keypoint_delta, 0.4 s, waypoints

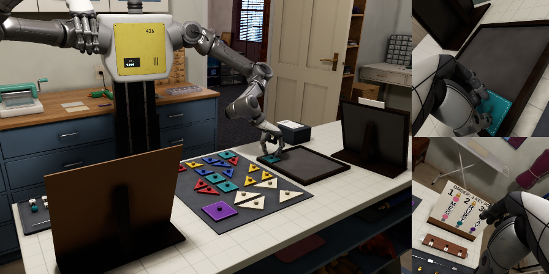R -337 105 1021, 0 100 0, 39 0 -92, 104, tips 9 -10 133, 25 112 135, 7 113 135, -11 113 131. L 276 563 1300, 0 100 0, -100 0 -7, 21, tips 16 -32 134, 26 -70 135, 7 -68 135, -11 -46 63. Base. Camera 1423, 0 35 94, 100 0 0

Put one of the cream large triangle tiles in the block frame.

R500500500500500500500500500 L493479464496500500505500499t500501500i499498500m500498500r500503509
